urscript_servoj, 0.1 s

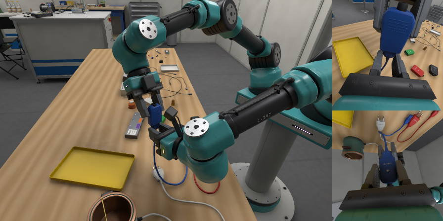R joints -9 59 42 16 76 -85, 811 -94 1019, 0 59 -81, -100 -1 -1, 40. L joints -8 69 46 66 66 72, 809 -70 955, 9 -98 -18, -100 -9 0, 25. Camera 1054 299 1324, -50 -67 -55, -81 59 2
servoj([-0.1604, 1.0331, 0.7402, 0.2864, 1.3285, -1.4847]) # right
rq_move(148) # right
servoj([-0.1440, 1.2087, 0.8003, 1.1525, 1.1551, 1.2500]) # left
rq_move(186) # left

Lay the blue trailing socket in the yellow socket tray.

servoj([-0.1604, 1.0337, 0.7390, 0.2857, 1.3294, -1.4843]) # right
rq_move(174) # right
rq_move(132) # left
